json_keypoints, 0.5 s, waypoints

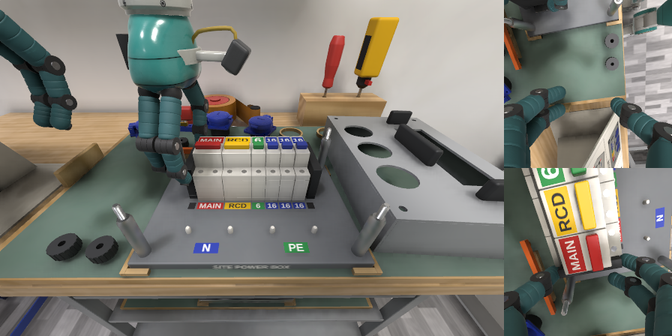R 414 85 75, -1 1 -100, -99 15 1, 60, tips 0 -40 145, 12 44 147, -12 31 146. L 355 221 138, 4 2 -100, -98 21 -3, 52, tips 0 35 145, 12 -34 147, -12 -34 147. Base. Head 0 37. Camera 195 0 215, 80 0 -60, 0 -100 0
{"right": {"points": [414.8, 83.3, 194.8, 453.7, 78.8, 74.4, 374.1, 90.8, 75.2], "thumb": [0.0, -40.2, 145.5], "index": [11.5, 43.7, 146.8], "middle": [-11.5, 31.0, 145.6]}, "left": {"points": [349.8, 219.1, 258.3, 319.4, 228.8, 137.2, 389.6, 213.5, 139.7], "thumb": [0.0, 35.1, 145.4], "index": [11.5, -33.5, 146.7], "middle": [-11.5, -34.4, 147.0]}, "base": [0.0, 0.0, 0.000], "head": [-0.002, 0.648]}

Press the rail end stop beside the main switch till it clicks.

{"right": {"points": [411.8, 85.0, 214.6, 446.7, 78.4, 94.7, 377.4, 92.5, 94.6], "thumb": [0.0, -34.6, 145.0], "index": [11.5, 40.3, 146.7], "middle": [-11.5, 28.3, 146.0]}, "left": {"points": [349.7, 219.0, 258.6, 319.3, 228.7, 137.5, 389.7, 213.4, 140.0], "thumb": [0.0, 34.6, 145.6], "index": [11.5, -33.8, 146.8], "middle": [-11.5, -34.5, 146.9]}, "base": [0.2, 0.1, 0.000], "head": [-0.002, 0.646]}
